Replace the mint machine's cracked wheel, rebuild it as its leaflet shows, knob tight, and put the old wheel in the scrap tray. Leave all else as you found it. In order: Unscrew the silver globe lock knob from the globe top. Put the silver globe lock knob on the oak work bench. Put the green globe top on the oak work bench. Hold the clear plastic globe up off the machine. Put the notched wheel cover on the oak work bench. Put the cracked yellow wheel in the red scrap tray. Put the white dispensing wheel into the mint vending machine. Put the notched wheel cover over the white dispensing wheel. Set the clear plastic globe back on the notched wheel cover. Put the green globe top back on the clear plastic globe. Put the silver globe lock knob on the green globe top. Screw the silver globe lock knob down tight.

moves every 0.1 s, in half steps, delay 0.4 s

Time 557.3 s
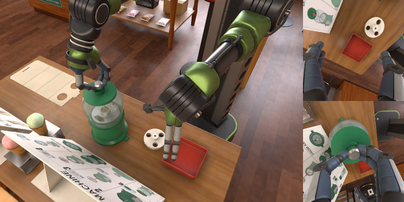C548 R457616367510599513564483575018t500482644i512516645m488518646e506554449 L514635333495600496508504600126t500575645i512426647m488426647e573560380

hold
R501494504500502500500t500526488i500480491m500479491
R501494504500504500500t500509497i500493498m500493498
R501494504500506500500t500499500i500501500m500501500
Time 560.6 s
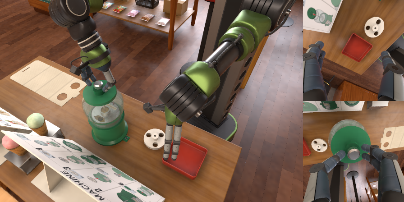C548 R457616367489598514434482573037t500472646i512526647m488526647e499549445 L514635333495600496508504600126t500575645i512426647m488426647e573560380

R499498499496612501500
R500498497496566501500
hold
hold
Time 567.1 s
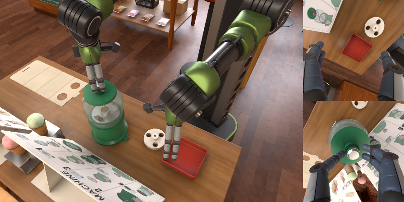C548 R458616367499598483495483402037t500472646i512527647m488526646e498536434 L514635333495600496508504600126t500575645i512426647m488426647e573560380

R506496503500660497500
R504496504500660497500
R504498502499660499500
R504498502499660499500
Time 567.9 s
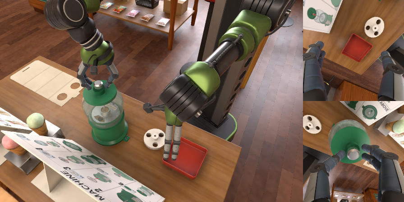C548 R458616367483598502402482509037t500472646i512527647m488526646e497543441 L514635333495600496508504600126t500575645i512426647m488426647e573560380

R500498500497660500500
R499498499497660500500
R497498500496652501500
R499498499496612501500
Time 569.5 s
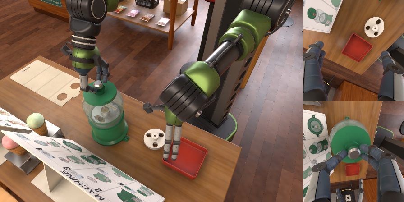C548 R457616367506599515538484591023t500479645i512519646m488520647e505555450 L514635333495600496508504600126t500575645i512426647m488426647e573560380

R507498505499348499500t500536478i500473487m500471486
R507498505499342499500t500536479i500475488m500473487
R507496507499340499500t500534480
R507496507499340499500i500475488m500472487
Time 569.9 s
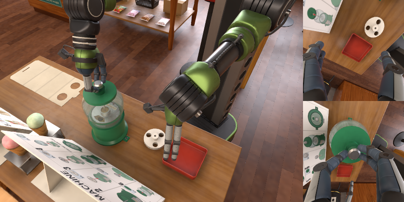C548 R457616367498599517490483598019t500481645i512516646m488518646e504554449 L514635333495600496508504600126t500575645i512426647m488426647e573560380

R505496509500338497500
R504496510500338497500
R501496510502338496500
R501496510503340497500
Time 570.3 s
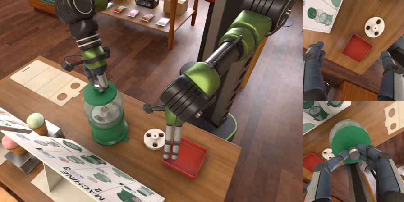C548 R458616367485598510420482558018t500482644i512516646m488518646e500549445 L514635333495600496508504600126t500575645i512426647m488426647e573560380

R500496511501340499500
R498496510501340499500
R497494508501338499500
R497494508503338500500
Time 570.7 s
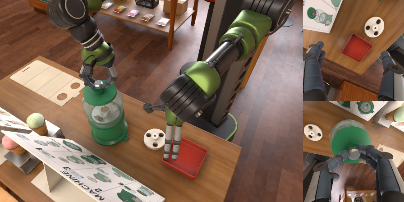C548 R458616367483599498402483488018t500482644i512516646m488518646e496540439 L514635333495600496508504600126t500575645i512426647m488426647e573560380

R495494507503338500500
R494494505503338503500
R494494505503338503500
R494494503501338504500
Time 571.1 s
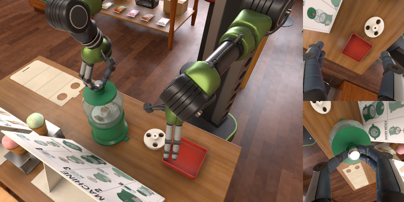C548 R458616368493599484454483413018t500482644i512516646m488518646e496534434 L514635333495600496508504600126t500575645i512426647m488426647e573560380

R496494501500338503500
R496494501500338503500
R497494500500338503500
R499494499500338506500
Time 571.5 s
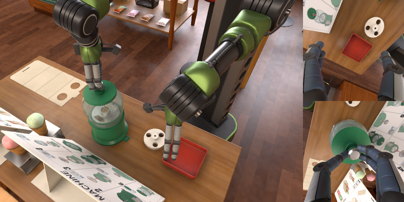C548 R457616368505598484526483405018t500482644i512516646m488518646e500539435 L514635333495600496508504600126t500575645i512426647m488426647e573560380

R500494497498338504500
R500494497498338504500
R503494497497340503500
R503494497497340503500
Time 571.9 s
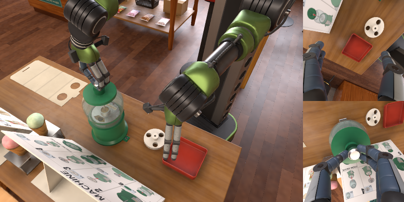C548 R457616368517598493589482457018t500482644i512516646m488518646e504547441 L514635333495600496508504600126t500575645i512426647m488426647e573560380

R504494499497348503500
R504494499497386503500t500533482i500474488
R503494500496432501500
R501494501496470501500
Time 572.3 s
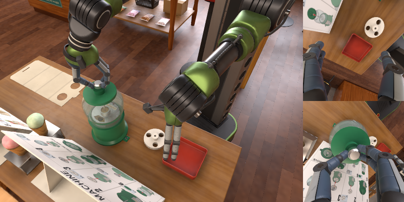C548 R457616367516598508590482539018t500482644i512516646m488518646e506553447 L514635333495600496508504600126t500575645i512426647m488426647e573560380

hold
hold
hold
R501494501500502500500t500526487i500480491m500478490
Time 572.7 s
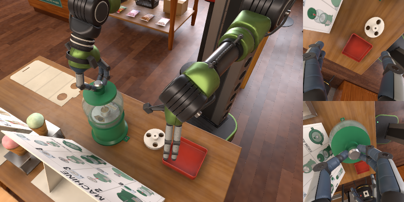C548 R457615367510599513561483577018t500482644i512516646m488518646e506555449 L514635333495600496508504600126t500575645i512426647m488426647e573560380

R503494503500504500500t500509497i500493498m500492498
R503494503500506500500t500499500i500501500m500501500
R503496503500516500500t500498500i500502500m500502500
R501496504500554500500t500498500i500503500m500503500
R500498506500598500500t500497500i500504500m500504500
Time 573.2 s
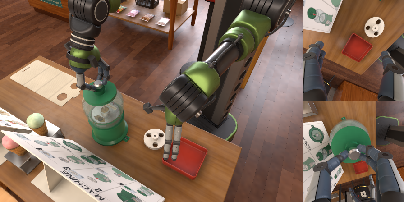C548 R457615367510599513561484578019t500481644i512516646m488518646e506555449 L514635333495600496508504600126t500575645i512426647m488426647e573560380

R498498507500634500500t500494500i500508500m500506500
R498500507500650500500t500493500
R497498506500658503500t500493501
R497498506500660503500t500498501
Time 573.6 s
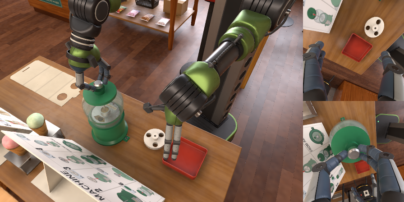C548 R457615367512599511571483568025t500478645i512519646m488521647e506554448 L514635333495600496508504600126t500575645i512426647m488426647e573560380

R498498507501660504500t500501501
R501496507501660501500t500502500
R501496507501660501500
R503496506501660501500
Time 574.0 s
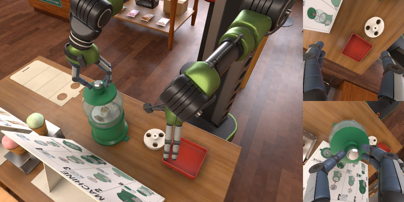C548 R457615368517598498598482487039t500470645i512526646m488526647e506550444 L514635333495600496508504600126t500575645i512426647m488426647e573560380

R504498507503660500500
R504496507503660500500
R505496509503660500500
R505496506501660499500
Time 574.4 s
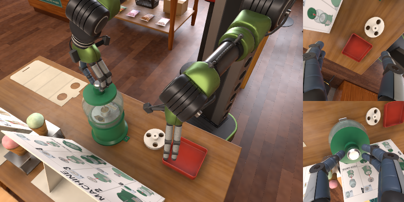C548 R457615368509598485555483418037t500472646i512526646m488526647e502543437 L514635333495600496508504600126t500575645i512426647m488426647e573560380

R507496507501660499500
R505496506500662497500
R505496506500662497500
R504496504500660497500
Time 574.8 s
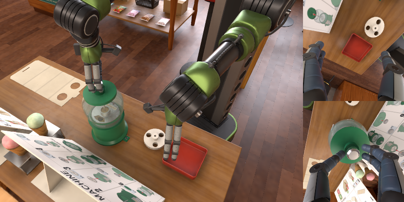C548 R458616367495599484474483405037t500472645i512526646m488526647e497534433 L514635333495600496508504600126t500575645i512426647m488426647e573560380

R504498504500660497500
R504496502500660497500
R504498502499660499500
R503498500499660499500
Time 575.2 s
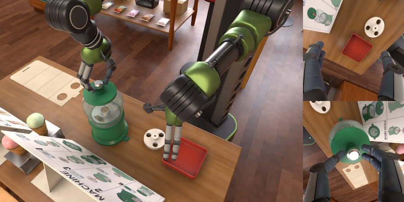C548 R458615367485598491416483449037t500472645i512526646m488526647e495537436 L514635333495600496508504600126t500575645i512426647m488426647e573560380

R501498499499660499500
R500498500499662499500
R500498500497662500500
R499498501497660500500
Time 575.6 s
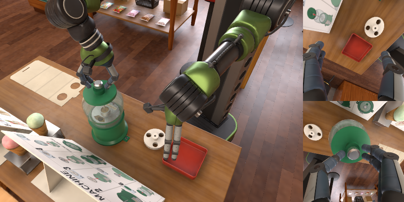C548 R458615367484598506406483529037t500472645i512526646m488526647e498545442 L514635333495600496508504600126t500575645i512426647m488426647e573560380

R499498501496660501500
R497498500496652501500
R500498497496612501500
hold
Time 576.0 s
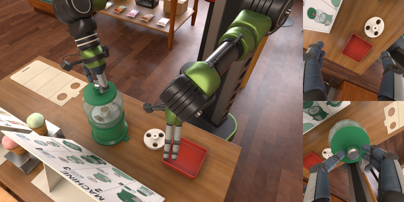C548 R457615367495598517471482594037t500472645i512526646m488526647e502552448 L514635333495600496508504600126t500575645i512426647m488426647e573560380

R503498500499528501500
hold
hold
R501498504
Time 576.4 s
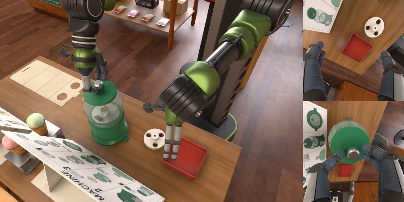C548 R457615367506599515536484592037t500472645i512526646m488526647e505554449 L514635333495600496508504600126t500575645i512426647m488426647e573560380

Rt500504500i500497500m500495500
R500498503500498500500t500512500i500489500m500489500
R500498503500496500500t500506500i500495500m500495500
R501498501500494500500t500510497i500493498m500492498
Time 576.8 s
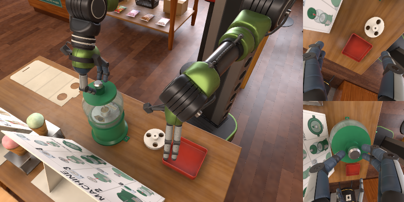C548 R457615367506599515540484590037t500472645i512526646m488526647e505555450 L514635333495600496508504600126t500575645i512426647m488426647e573560380

R503498503500486500500t500520490i500485494m500484493
R504498504500450500500t500532482i500475489m500474488
R504496504500408500500t500532481i500474489m500474488
R505496506500374500500t500532482i500473488m500474488
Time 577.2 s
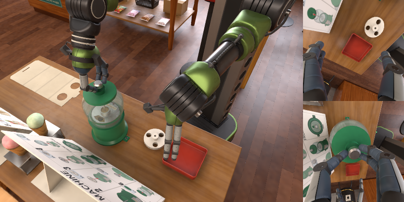C548 R457615367506599515538484591024t500479646i512520646m488520647e505555449 L514635333495600496508504600126t500575645i512426647m488426647e573560380

R505496506500358500500t500531483
R505496506499352499500
R504494507499350499500
R504494507497350497500
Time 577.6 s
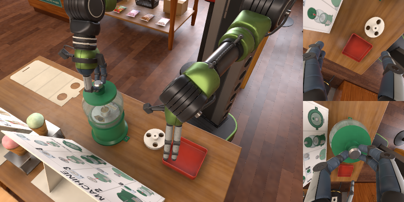C548 R458616367499599517494483598018t500482643i512519645m488516645e504554449 L514635333495600496508504600126t500575645i512426647m488426647e573560380

R501494507500350497500
R501494507500350497500
R501494507500350497500
R500494508500350497500
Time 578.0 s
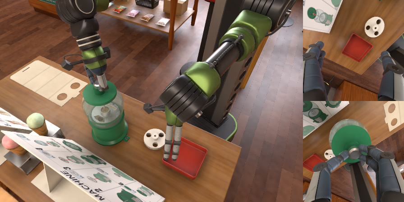C548 R458616367488598512433483572018t500483643i512519645m488516645e500550446 L514635333495600496508504600126t500575645i512426647m488426647e573560380

R500494508500350497500
R498494507501348499500
R498494507501348499500
R498494507501348499500
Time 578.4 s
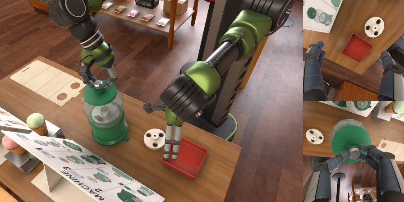C548 R458616368483599500401483502018t500483643i512519645m488516645e496542440 L514635333495600496508504600126t500575645i512426647m488426647e573560380

R497494506500350500500
R497494506501350501500
R498494504501350501500
R497494503501350501500
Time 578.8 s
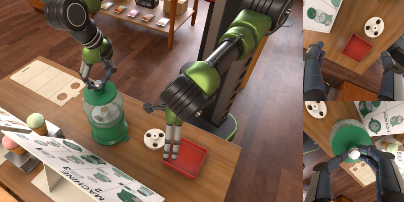C548 R458616368490599487437483424018t500483643i512519645m488516645e495534434 L514635333495600496508504600126t500575645i512426647m488426647e573560380

R497494503501356501500
R498490504501394501500
R501488504503436503500t500530484i500472487
hold
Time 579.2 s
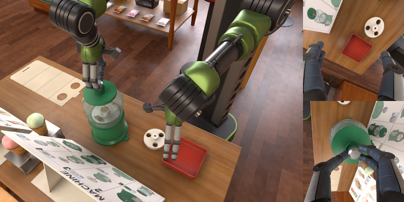C548 R457616368501599483500483401018t500483643i512519645m488516645e498536434 L514635333495600496508504600126t500575645i512426647m488426647e573560380

hold
R503494503
hold
hold
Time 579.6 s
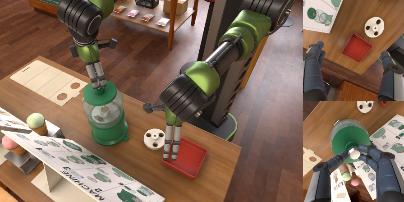C548 R457614368508599486544484412018t500483643i512519645m488516645e501541436 L514635333495600496508504600126t500575645i512426647m488426647e573560380

hold
R501488504
R501478504
hold
R501484504
